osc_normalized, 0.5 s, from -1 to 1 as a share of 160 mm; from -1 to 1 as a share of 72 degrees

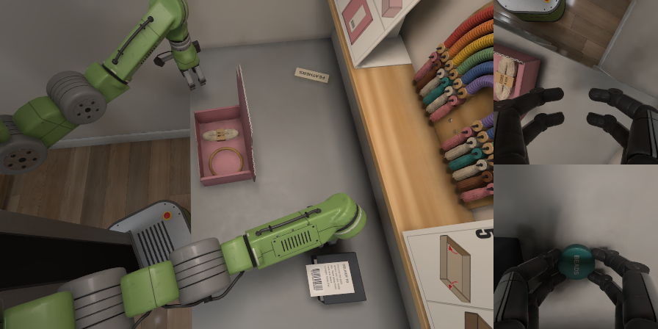R 667 -281 15, 5 -1 -100, 33 95 0, 38, tips 19 -26 146, 18 28 146, -18 24 145, -18 -22 145. L 538 329 118, 0 0 -100, 0 100 0, 30, tips 19 23 130, 18 -23 130, -18 -23 130, -18 23 131. Base. Camera 450 -261 799, 14 32 -94, 88 -47 -2

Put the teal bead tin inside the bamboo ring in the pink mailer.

[-0.002, 0.001, 0.179, 0.000, 0.000, 0.000, 0.63, 0.000, 0.000, 0.000, 0.000, 0.000, 0.000, 0.000, 0.007, 0.002, 0.000, -0.007, 0.004, 0.000, 0.000, 0.000, 0.000, 0.000, 0.000, 0.53, 0.000, 0.000, 0.000, 0.000, 0.000, 0.000, 0.000, 0.000, 0.000, 0.000, 0.000, 0.000, 0.000, 0.000, 0.000]
